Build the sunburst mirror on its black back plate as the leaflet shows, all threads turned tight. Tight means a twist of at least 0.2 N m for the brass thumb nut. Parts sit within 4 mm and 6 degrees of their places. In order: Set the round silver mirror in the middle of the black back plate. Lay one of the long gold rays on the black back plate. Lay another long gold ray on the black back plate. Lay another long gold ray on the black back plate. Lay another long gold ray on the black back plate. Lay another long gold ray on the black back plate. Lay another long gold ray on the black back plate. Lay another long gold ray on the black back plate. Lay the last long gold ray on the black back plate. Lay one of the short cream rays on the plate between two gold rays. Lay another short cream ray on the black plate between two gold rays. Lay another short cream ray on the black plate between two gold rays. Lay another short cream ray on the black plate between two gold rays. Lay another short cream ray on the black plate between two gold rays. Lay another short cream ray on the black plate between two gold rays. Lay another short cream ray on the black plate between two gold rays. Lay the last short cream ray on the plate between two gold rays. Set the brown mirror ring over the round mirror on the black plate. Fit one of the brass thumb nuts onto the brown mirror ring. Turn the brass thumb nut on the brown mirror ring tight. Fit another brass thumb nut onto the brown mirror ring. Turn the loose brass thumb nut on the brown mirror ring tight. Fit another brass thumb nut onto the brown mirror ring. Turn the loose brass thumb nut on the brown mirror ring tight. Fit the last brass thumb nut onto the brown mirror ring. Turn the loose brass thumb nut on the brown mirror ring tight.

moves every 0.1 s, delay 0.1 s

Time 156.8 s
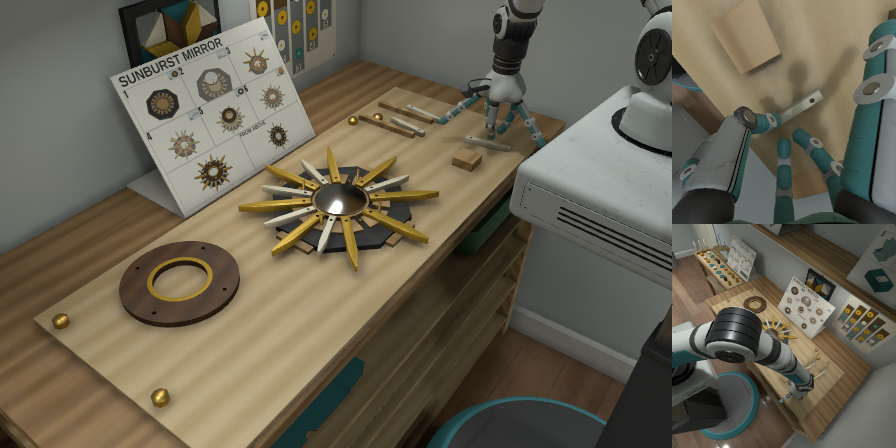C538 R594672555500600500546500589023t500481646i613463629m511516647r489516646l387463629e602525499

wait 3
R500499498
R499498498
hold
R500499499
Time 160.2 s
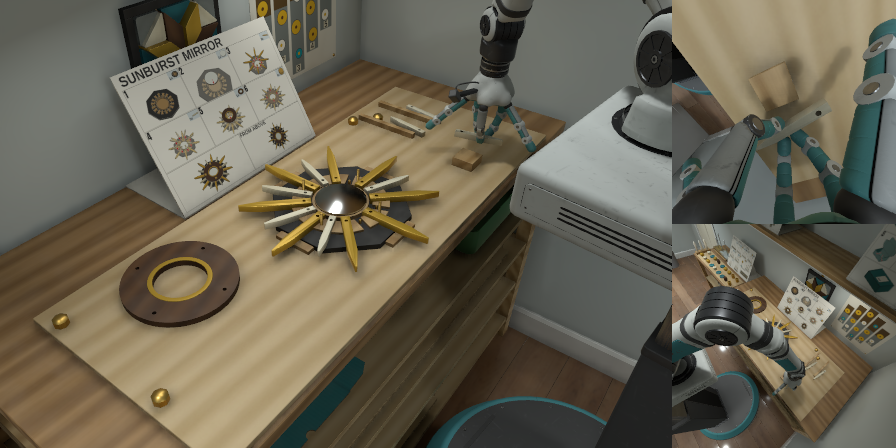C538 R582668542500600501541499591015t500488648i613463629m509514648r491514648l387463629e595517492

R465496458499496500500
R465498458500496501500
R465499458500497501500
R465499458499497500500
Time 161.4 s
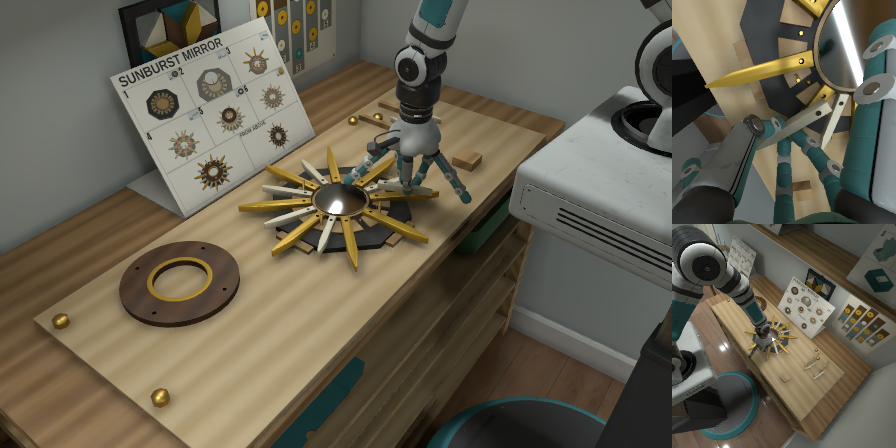C538 R536666489501600501526499596015t500488648i613463629m509514648r491514648l387463629e565508464

hold
hold
hold
hold
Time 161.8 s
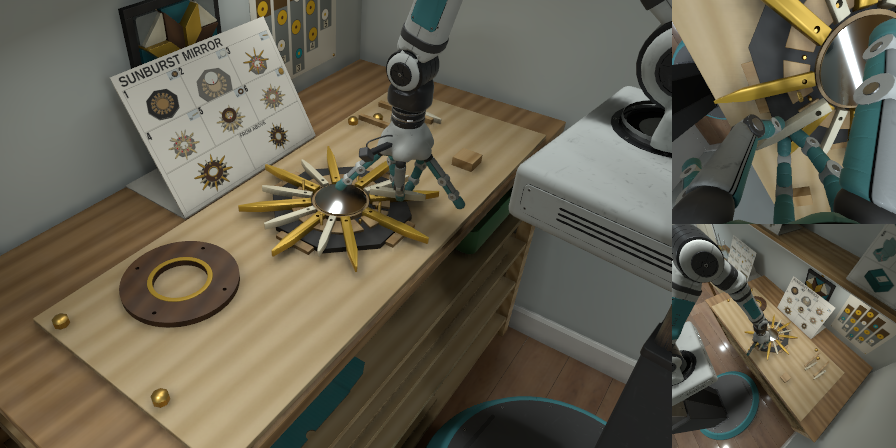C538 R533666485500600500525500597015t500488648i613463629m509514648r491514648l387463629e564508462

hold
R502500501
hold
hold
hold
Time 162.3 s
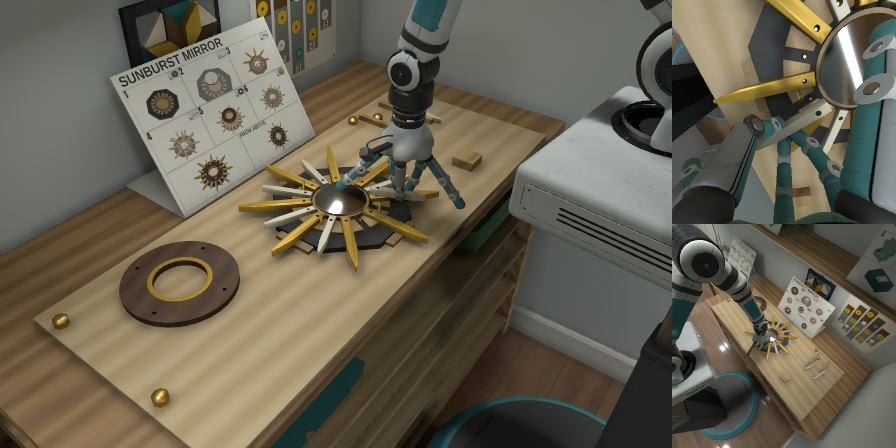C538 R533666485500600500526500597015t500488648i613463629m509514648r491514648l387463629e564509462

R502506500
R502512500500500501500
R501514500
R501512500500500501500
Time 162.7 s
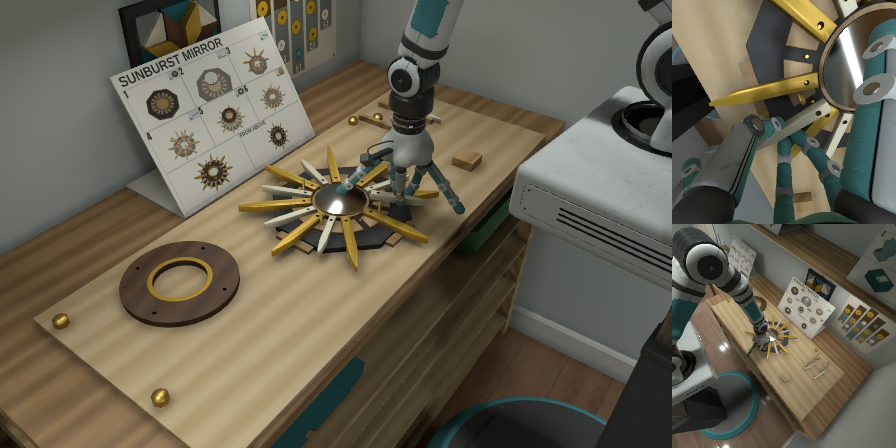C538 R534670485499600500526500597015t500488648i613463629m509514648r491514648l387463629e562511464

R501509499
R501506500
R501505500
R502505500
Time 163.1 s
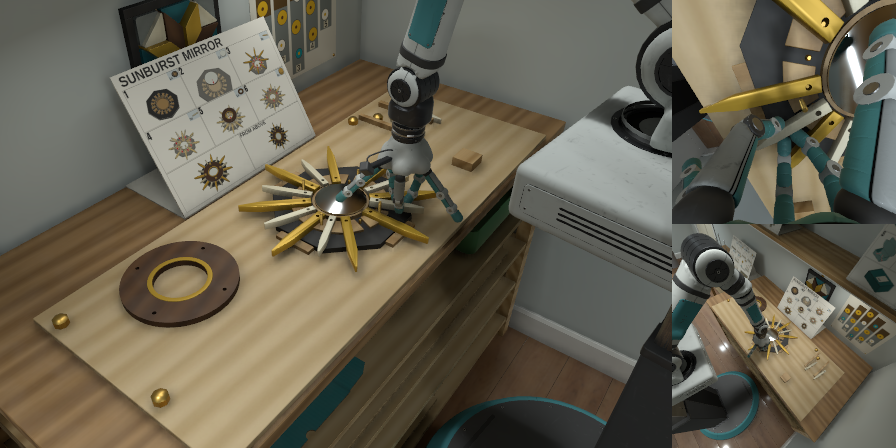C538 R533674485499600500526500597015t500488648i613463629m509514648r491514648l387463629e560514466

R501504500
R501503500
hold
hold
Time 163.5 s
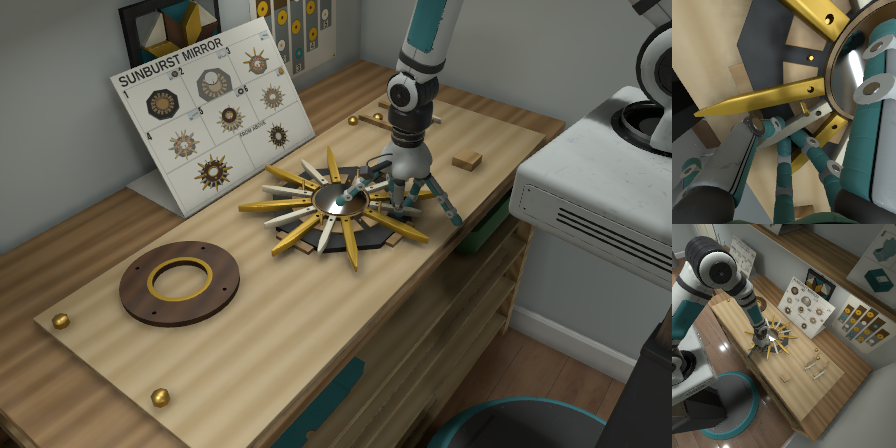C538 R533676485499600500526500597015t500488648i613463629m509514648r491514648l387463629e559516466

hold
Rt500502499m500499499r500499499
Rt500501500m499500500r500499500
Rt500499500m500501500r500501500
Rm501501500r499501500
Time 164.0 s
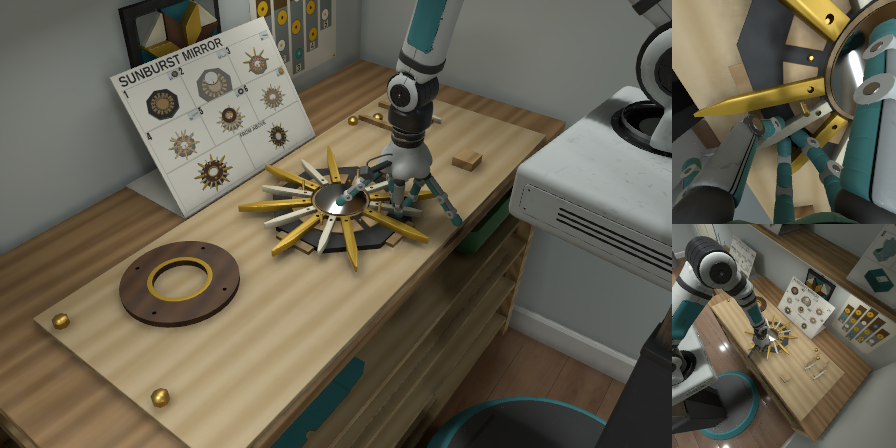C538 R533676485499600500526500597016t500487648i613463629m509514648r490514648l387463629e559516467

Rt500499500
R501497500t500498500m501501500r499501500
R501487500500498500500t500495500m503504500r497504500
R502477503500494500500t500494499m502502499r498503499
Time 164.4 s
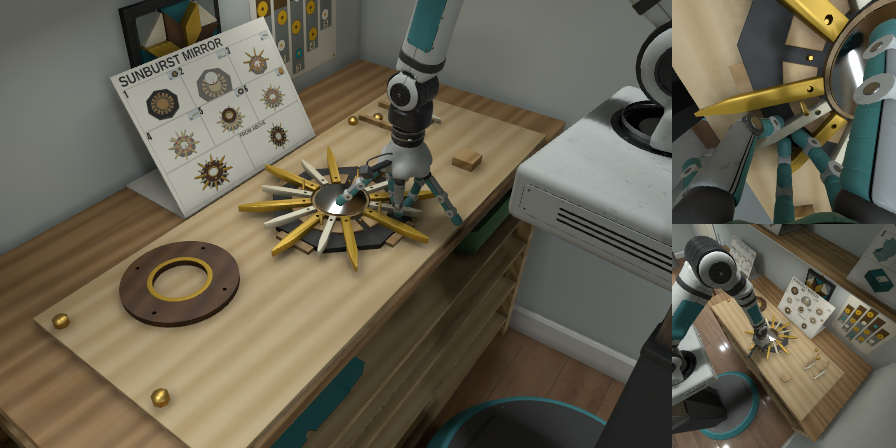C538 R533675485499600500525500597019t500485648i613463629m510515648r489515648l387463629e559515466

R503476516500484500500t500496499m501500499r499501499
R505482531500475500500r500499499
R505490541499469500500r501498500
R505495544500466500500
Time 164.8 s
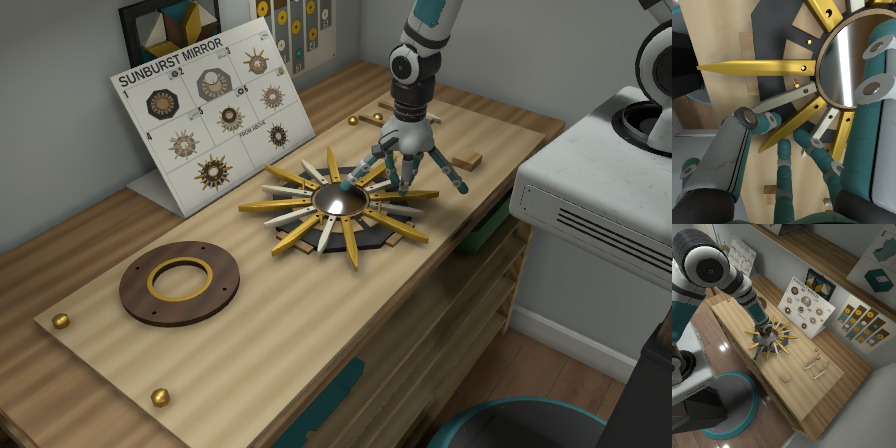C538 R535666495499600500497500600025t500481647i613463629m512516647r488517647l387463629e565510466

R506497545501465500500
R507498546501465500500
R507499546500465500500
R506499546500464500500
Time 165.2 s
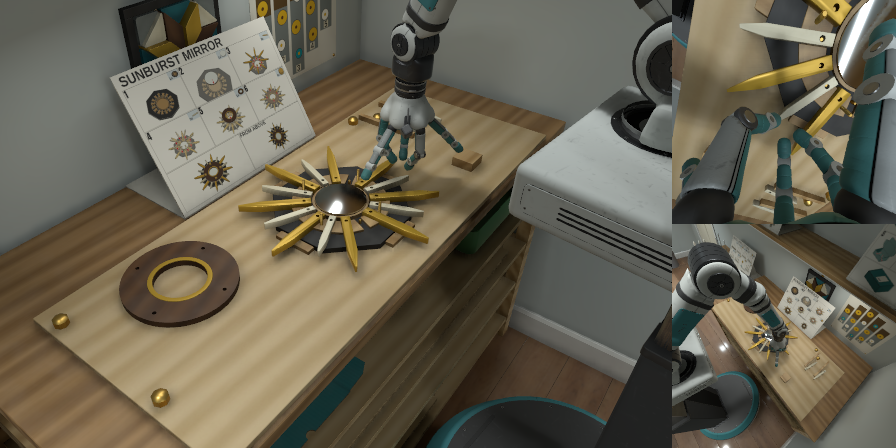C538 R537665515499600499446500584024t500480647i613463629m512516647r489516647l387463629e570513475

R506499546501464500500
R506500545501465500500
R506500545501465500500
R506499545501465500500
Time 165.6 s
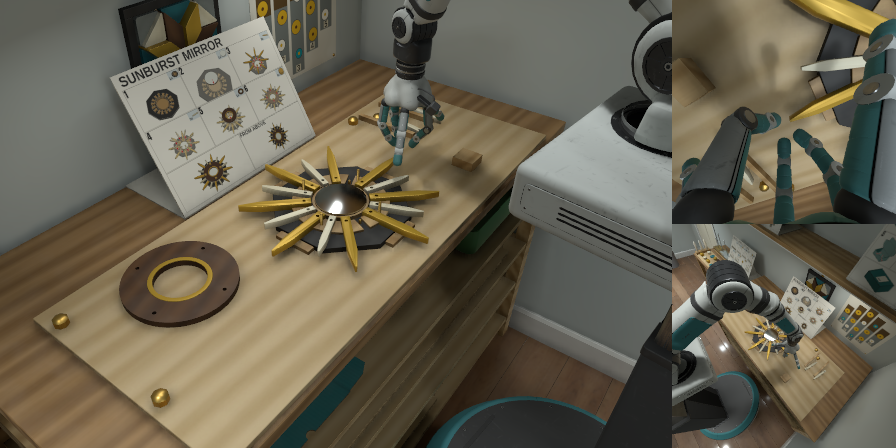C538 R539665535500600499410500544024t500480647i613463629m512516647r489516647l387463629e573520484

R506499545501465500500
R506499545501465500500
R506500546501465500500
R506501545501465500500
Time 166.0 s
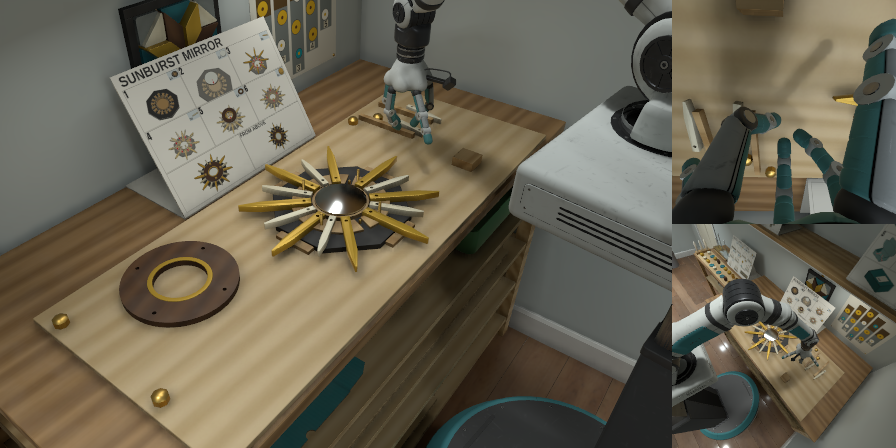C538 R541665553500600499400500499024t500480647i613463629m512516647r489516647l387463629e575529492

R506504544501465501500
R505507542501466501500
R504512532501471500500
R503515520501478500500
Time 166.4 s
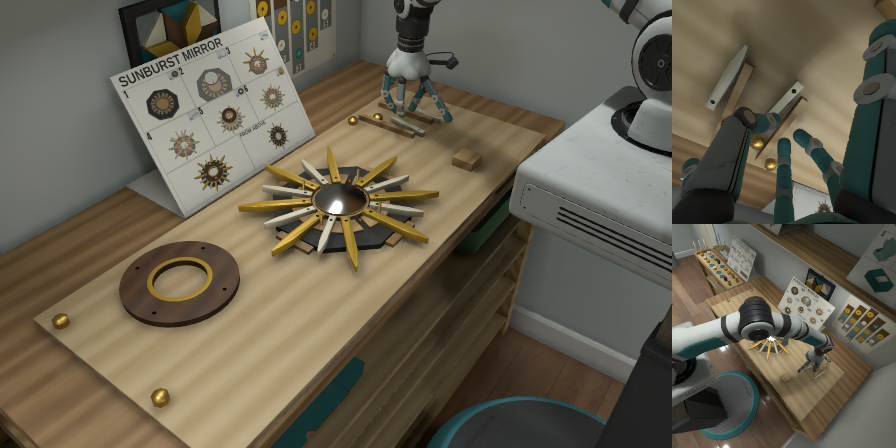C538 R544668575500600499418500443023t500480647i613463629m512516647r489516647l387463629e578542500

R502510509501488501500
R501502502501496501500
hold
hold
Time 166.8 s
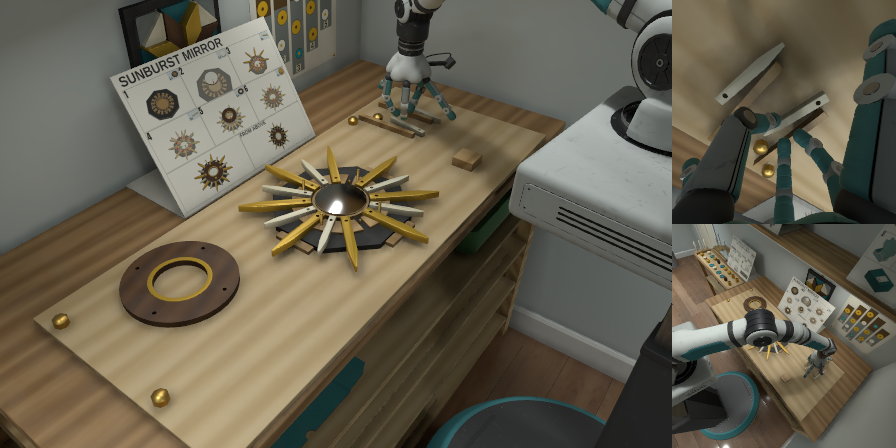C538 R544672579499600500428499431023t500480647i613463629m512516647r489516647l387463629e578549503

hold
hold
R500499499
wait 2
R500506498
R500513498500500499500
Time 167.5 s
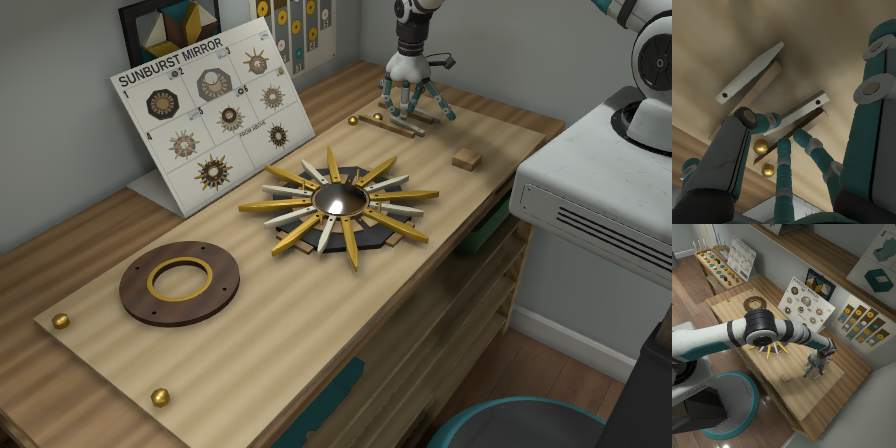C538 R544672579499600500428500431023t500480647i613463629m512516647r489516647l387463629e578549503

R500514499
R501510499
R503504501
R505500503
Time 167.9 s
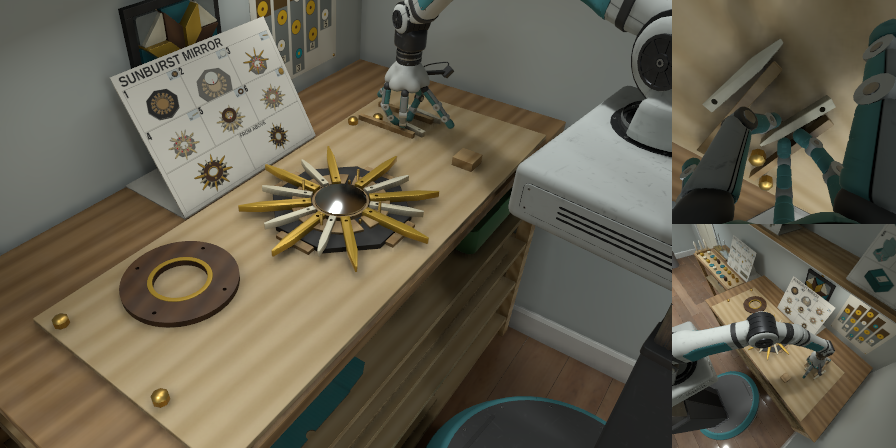C538 R544678579501600500428500431023t500480647i613463629m512516647r489516647l387463629e577554504

R505499503
R504499502
R501499500
R499499497
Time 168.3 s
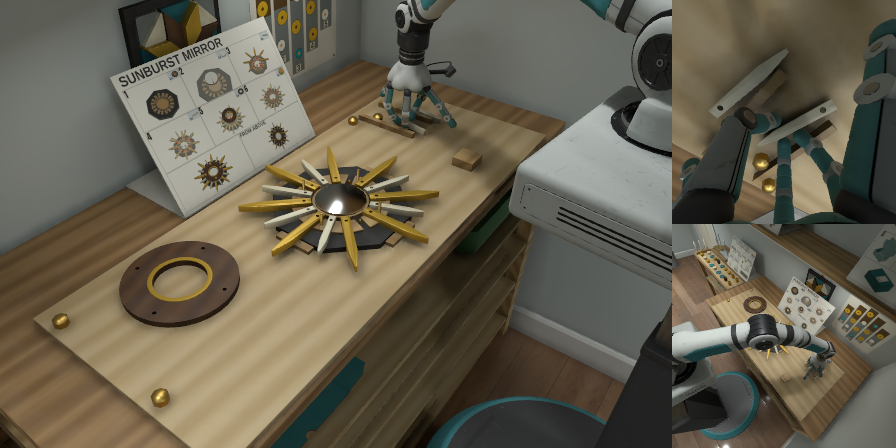C538 R546678580500600500428500431023t500480647i613463629m512516647r489516647l387463629e578555504

R498501497
R500502499
R501502499
hold
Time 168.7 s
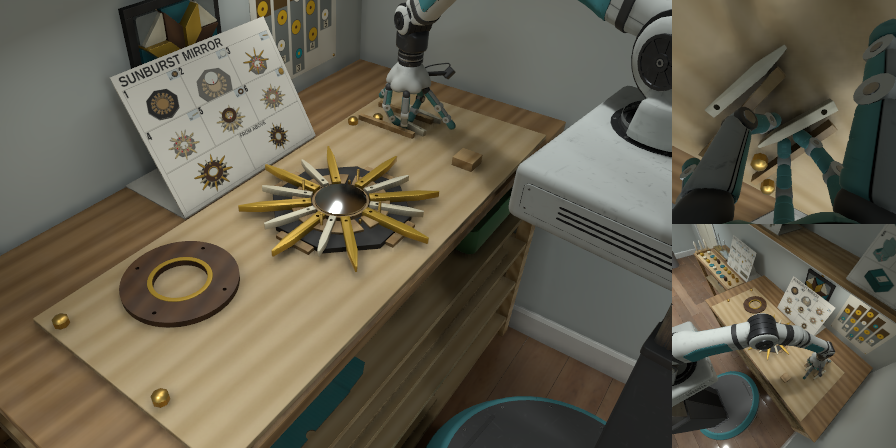C538 R545678580500600500428500431023t500480647i613463629m512516647r489516647l387463629e578555504

hold
hold
Rt500504500m499498500r501498500
hold
Rt500504500r501498500
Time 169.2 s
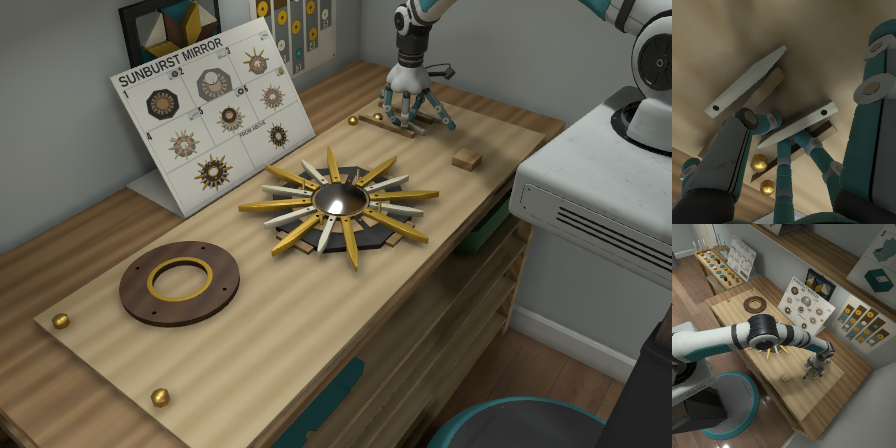C538 R545679579500600500428500431021t500483647i613463629m511515647r489515647l387463629e578555504

Rt500504500m499498500r501498500
Rt500504499m499498500r501498500
Rt500504499m499498500r501498500
Rt500504499
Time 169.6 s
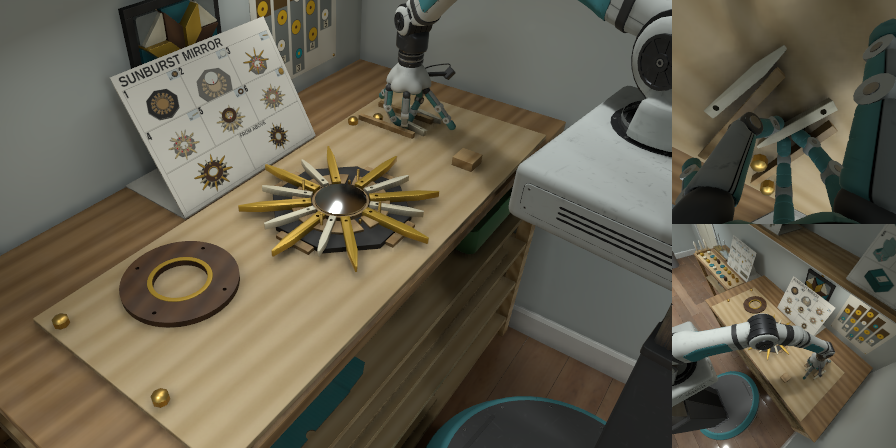C538 R545679579500600500428500431016t500486647i613463629m510514648r490513647l387463629e578555504

Rm498498500r501498500
hold
hold
Rm499498500
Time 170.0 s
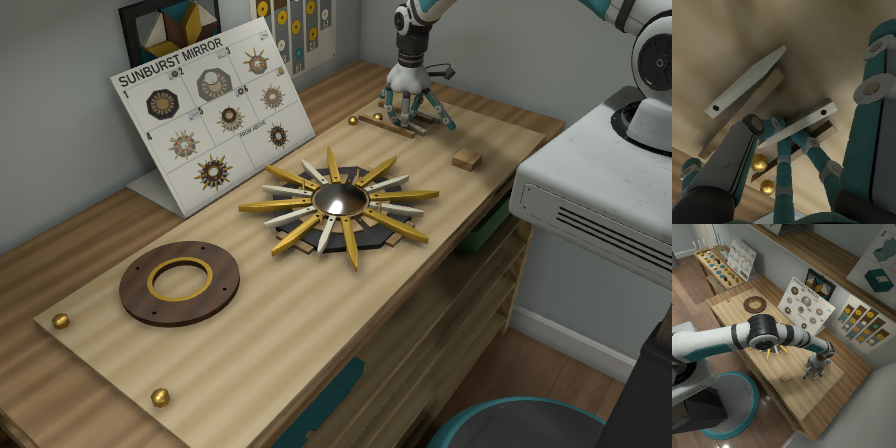C538 R545679579500600500428500431015t500488647i613463629m510514649r490514648l387463629e578555504

hold
R500497499500501500500
R499489498500504500500
R498479495500507500500
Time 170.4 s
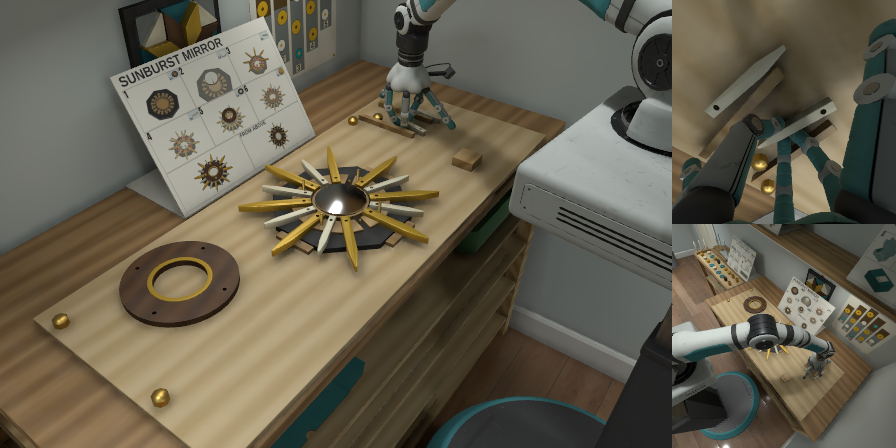C538 R545678579501600500427500432015t500488647i613463629m510514649r490514649l387463629e578555504

R493472486501512500500
R487471475500516500500
R481475467500518500500
R478482462500519500500
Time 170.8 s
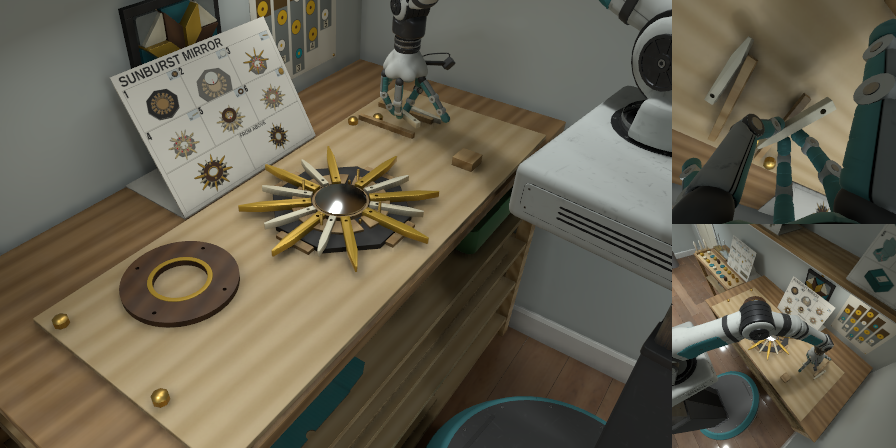C538 R541667572500600500414500448015t500488647i613463629m510514649r490514649l387463629e576543500

R476489458500519500500
R476494457499520500500
R476497458499520500500
R476498458500519501500
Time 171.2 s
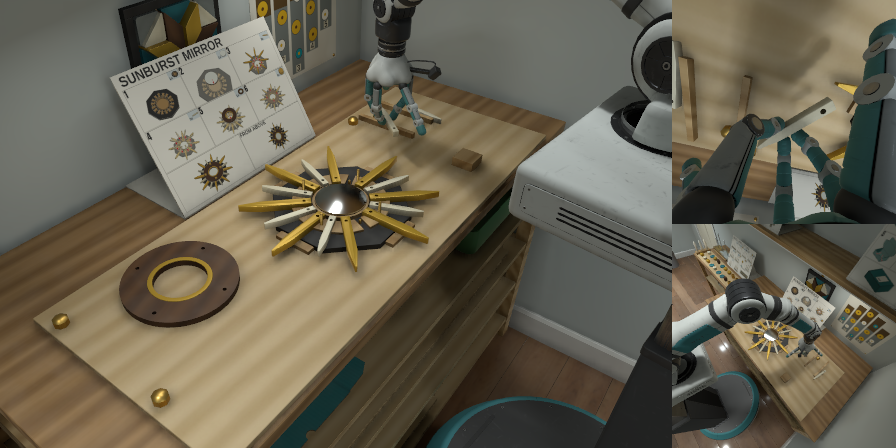C538 R531663556500600501404501472015t500488647i613463629m510514649r490514649l387463629e571531491

R476499458500519501500
R476499458499520500500
R477500459499519500500
R479502463500517500500
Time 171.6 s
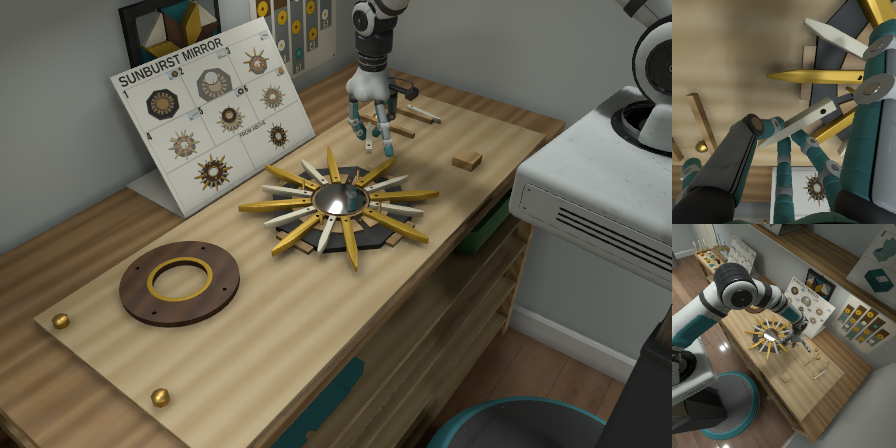C538 R519663535500600501400500506015t500488647i613463629m510514649r490514649l387463629e565526483

R484505471500514501500
R489508480499511501500
R495505490
hold
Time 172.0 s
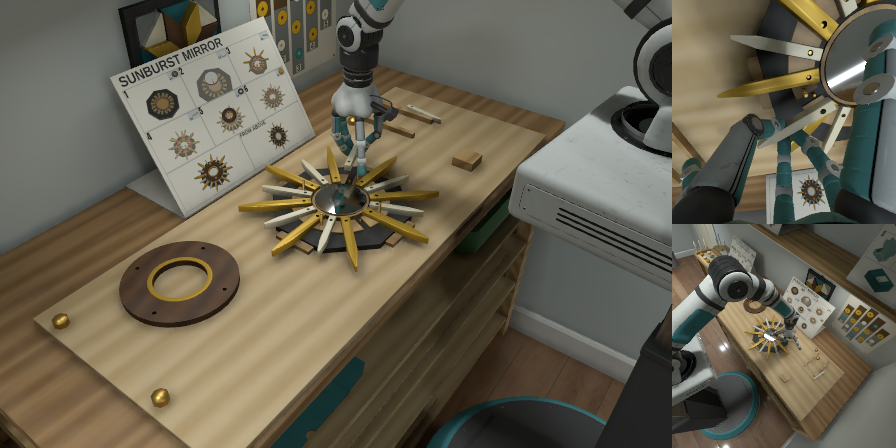C538 R512665524500600500403500525015t500488647i613463629m510514649r490514649l387463629e560525477

hold
hold
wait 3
R502500500
hold
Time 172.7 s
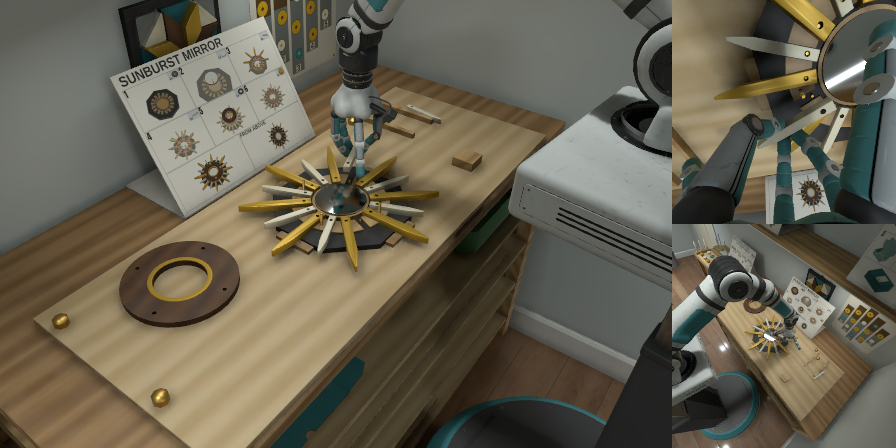C538 R512665524500600500403500525015t500488647i613463629m510514649r490514649l387463629e559525477

hold
hold
R502506500500500502500
R503512501501500503500
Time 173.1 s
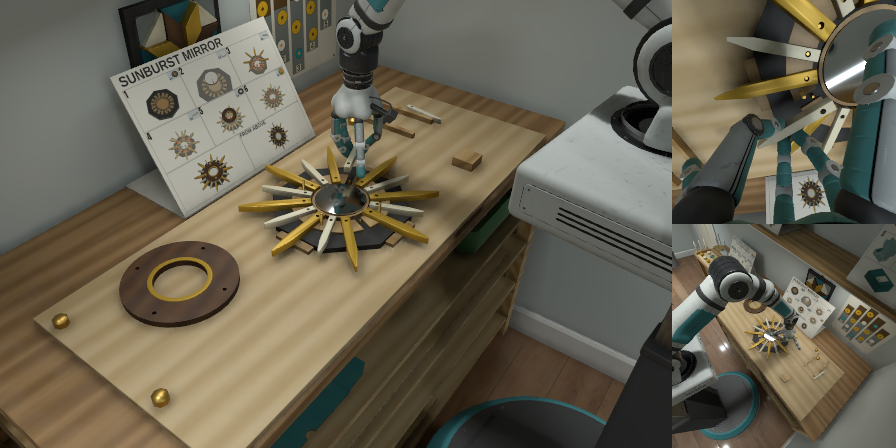C538 R512666524499600500403499525015t500488647i613463629m510514649r490514649l387463629e559525477

R503514501501499502500
R502512500500499502500
R502509499
R501506499
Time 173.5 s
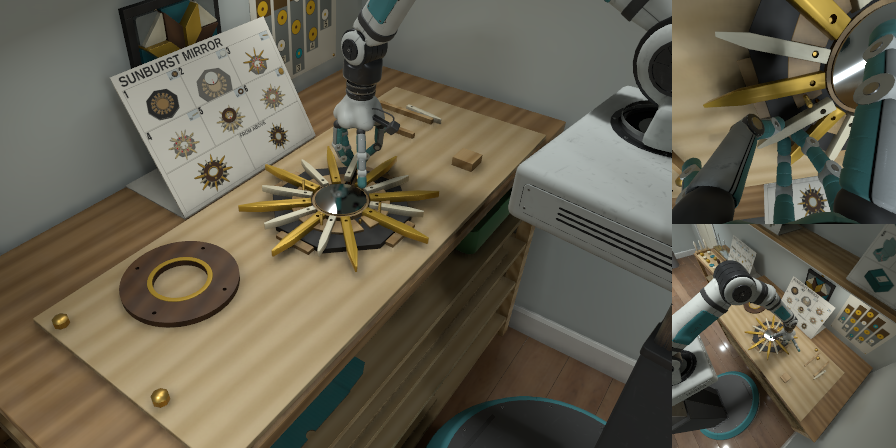C538 R513672524496600500403496524015t500488647i613463629m510514649r490514649l387463629e559528479

R501505500
R501504500
R501504500
R501503499
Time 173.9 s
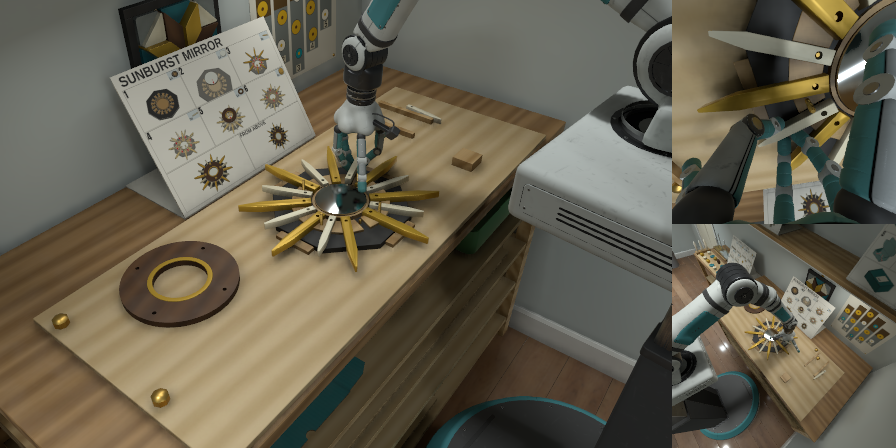C538 R513675524496600500403496524015t500488647i613463629m510514649r490514649l387463629e558530480

hold
R501499500
hold
hold
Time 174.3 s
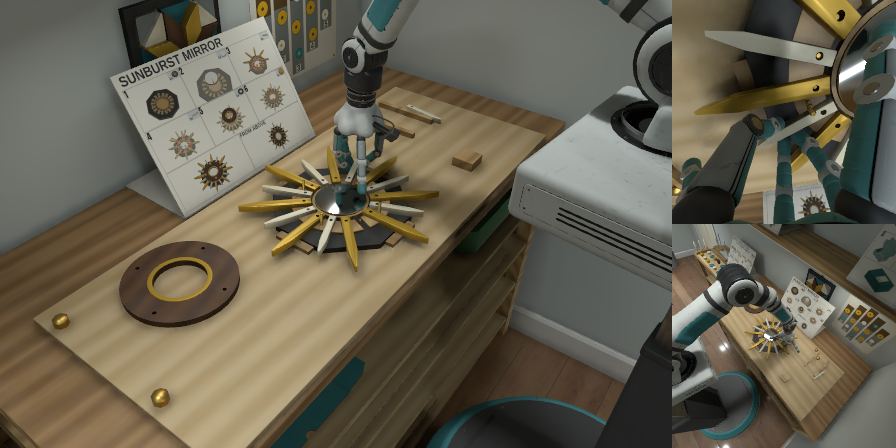C538 R513675524496600500403496524015t500488647i613463629m510514649r490514649l387463629e558531480

Rt500502499
Rt500501500m500499500r500499500
Rt500499500m500501500r500501500
Rr499501500
Rt500499500m501501500
R501497500t500499500m501501500r499501500
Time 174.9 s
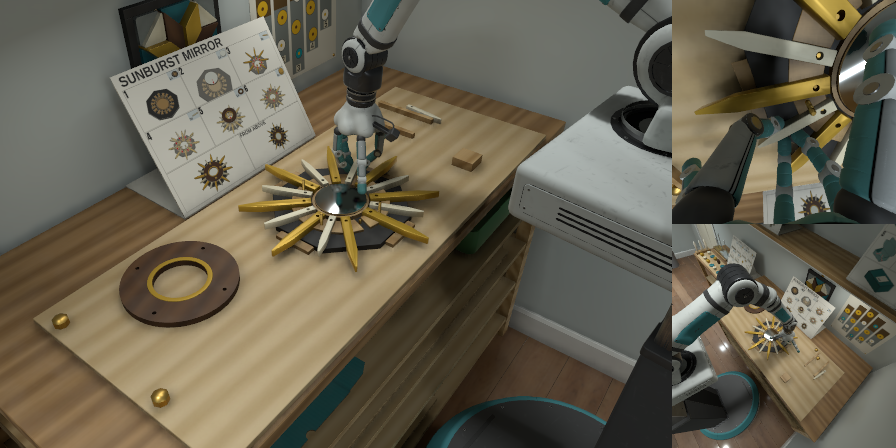C538 R513675524496600500403496524017t500486647i613463629m510515649r490515649l387463629e558531480

R501488500500502500500t500497500m502503500r498503500
R503479501500505500500t500494500m503504499r497504499
R511477510500513500500t500495499m502501498r499501498
R519481520500521499500m500499498
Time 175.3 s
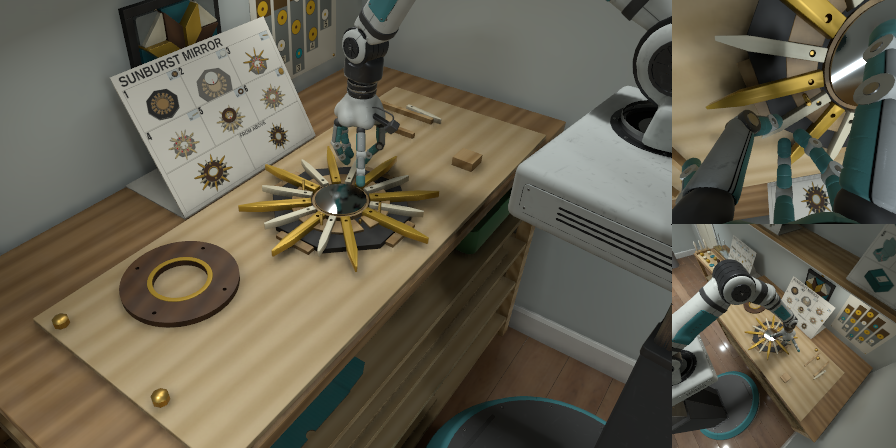C538 R513670525496600501405496530024t500482647i613463629m512518649r488517648l387463629e559527479

R526488528499527499500
R531494533499531500500r500499500
R533497535500533500500m500499499
R533499535500533499500
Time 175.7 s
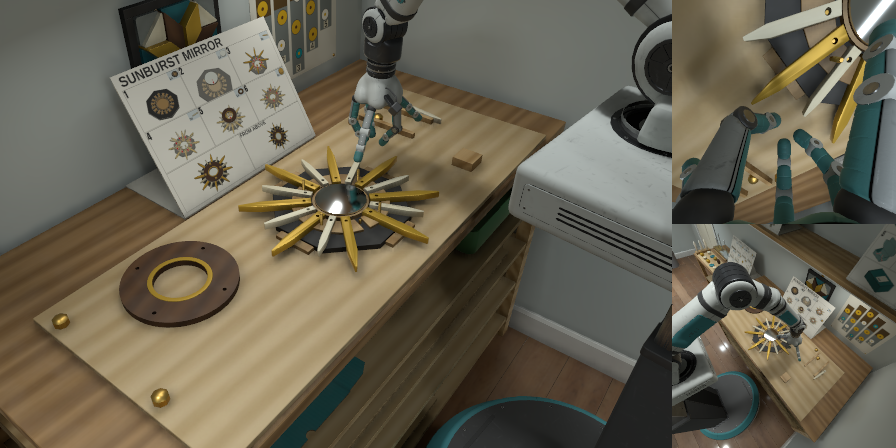C538 R523665536497600501422497562024t500480646i613463629m512517647r488516647l387463629e566525483

R532499534500533499500m500499500
R532499534500533499500
R532499534500532500500
R532500534500532500500
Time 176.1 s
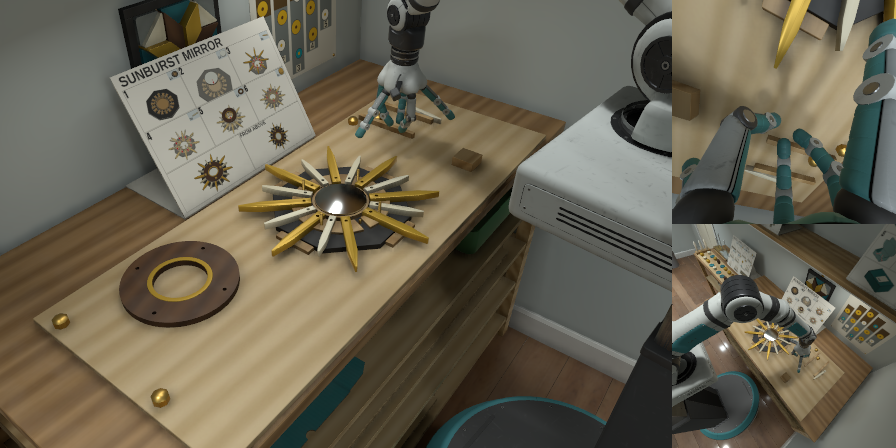C538 R539665553499600501468498595024t500480646i613463629m512516647r488516647l387463629e574528490

R532499535500533500500
R532499534500533500500
R532500534500532500500
R531501534499532500500
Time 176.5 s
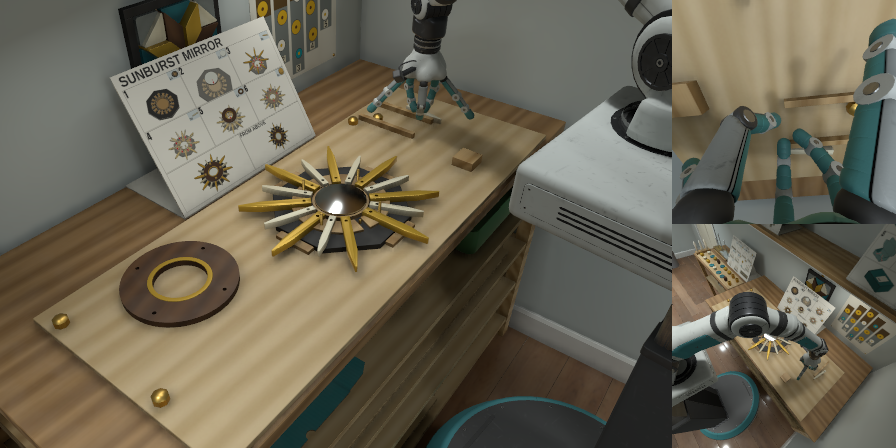C538 R553665569499600501518499598023t500480646i613463629m512516647r488516647l387463629e581533497

R530504533499532500500
R528508530500530500500
R522512522501525500500
R514514513501519500500
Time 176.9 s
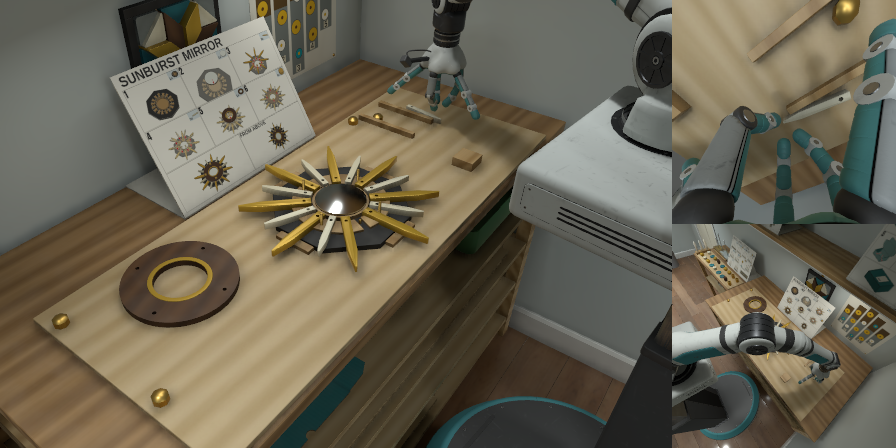C538 R566668583499600500561501579023t500480646i613463629m512516647r488516647l387463629e588542504

R506509506500510499500
hold
R500499499501500500500
hold
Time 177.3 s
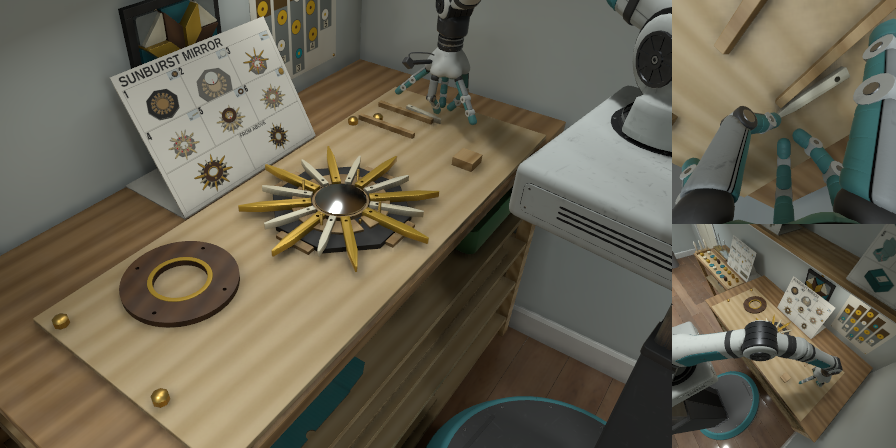C538 R568672585500600499571500571023t500480646i613463629m512516647r488516647l387463629e590548507

hold
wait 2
R499499498
hold
R499499498
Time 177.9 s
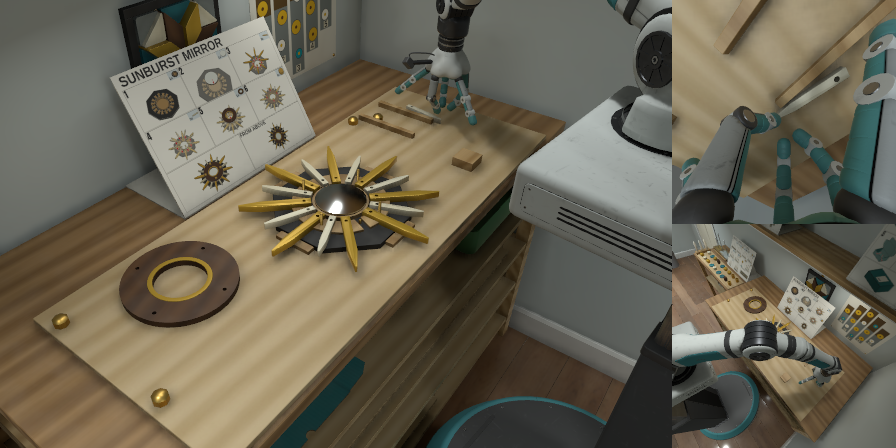C538 R568672585500600500571500571023t500480646i613463629m512516647r488516647l387463629e590548507

hold
hold
hold
R501505499
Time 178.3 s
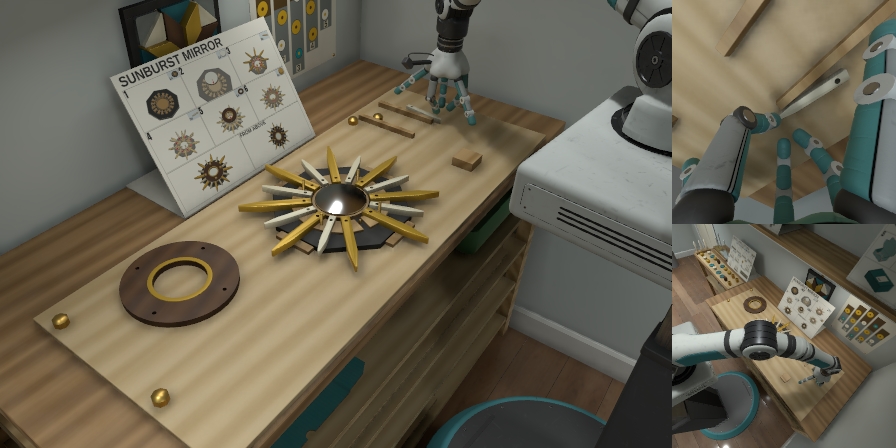C538 R568672585500600500571500571023t500480646i613463629m512516647r488516647l387463629e590547506

R501512499
R501513499
R500509500
R502504501
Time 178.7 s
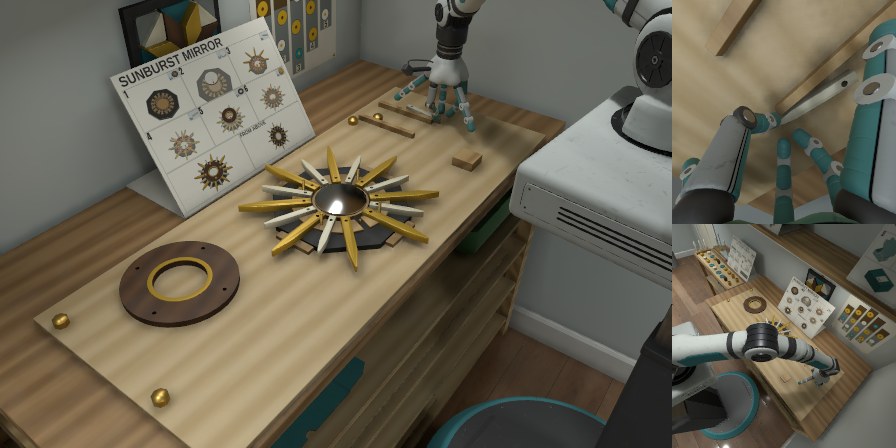C538 R568677585500600500571500571023t500480646i613463629m512516647r488516647l387463629e590551507

R505500503
R508499506
R509499507
R508499507
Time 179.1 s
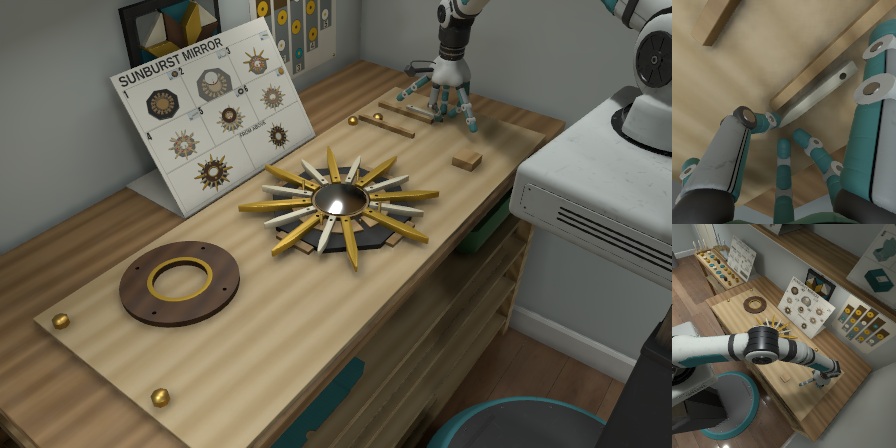C538 R570677587500600500571500571023t500480646i613463629m512516647r488516647l387463629e591553508

R507498507
R504495504500499500500
R499492501500498500500
R492492502500495500500
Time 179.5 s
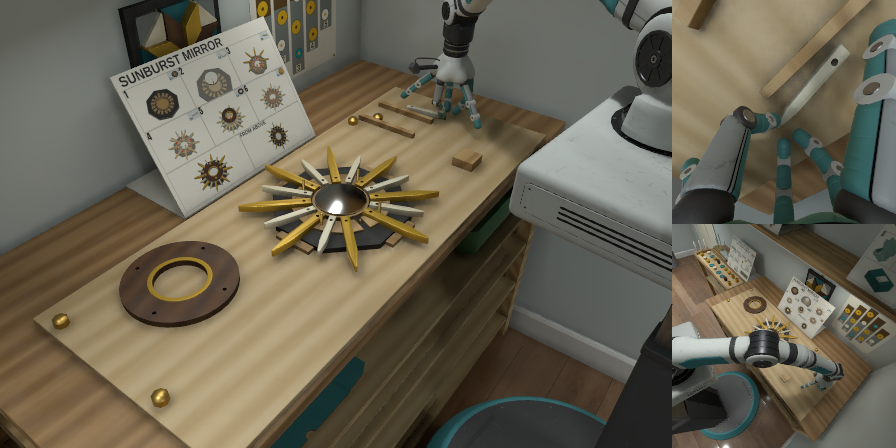C538 R572676590500600500570500571023t500480646i613463629m512516647r488516647l387463629e592555509

R486494503500492500500
R483496504500490500500
R482496505500490500500
R484496504500491500500
